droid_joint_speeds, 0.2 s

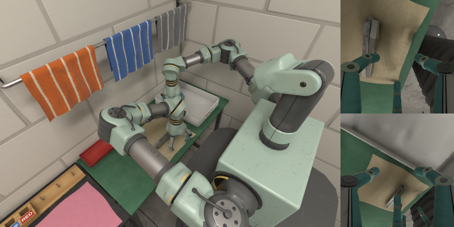R joints 99 39 -104 98 -114 97 28, 516 -208 931, 0 0 -100, -100 0 0, 84, tips 0 -50 147, 43 25 147, -43 25 146. L joints 99 1 -111 107 -110 80 -55, 377 -63 875, 0 0 -100, -72 -70 0, 83, tips 0 50 146, 43 -25 147, -43 -25 147. Torso joints 347. Base. Camera 49 362 1625, 45 -53 -72, -78 -62 -3

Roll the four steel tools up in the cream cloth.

[0.00, -0.05, 0.00, -0.12, 0.02, 0.00, -0.07, 0.41, 0.000, 0.000, 0.000, 0.000, 0.000, 0.000, 0.000, 0.000, 0.000, 0.04, -0.04, -0.06, 0.06, 0.02, -0.08, -0.49, 0.41, 0.000, 0.000, 0.000, 0.000, 0.000, 0.000, 0.000, 0.000, 0.000, 0.000, 0.000, 0.000, 0.00]
